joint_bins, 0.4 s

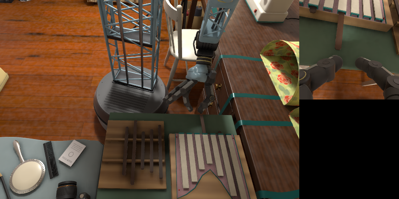R joints -50 86 24 111 50 -78 72, 371 460 40, 75 9 -65, 28 -94 19, 20, tips 0 -23 176, 30 124 157, 0 20 178, -30 125 157. Torso joints 772. Camera 852 396 706, -56 -16 -81, -30 95 2

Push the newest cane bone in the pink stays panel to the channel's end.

133 125 125 123 126 136 121 33 128 128 128 128 128 128 128 128 128 128 128 128 128
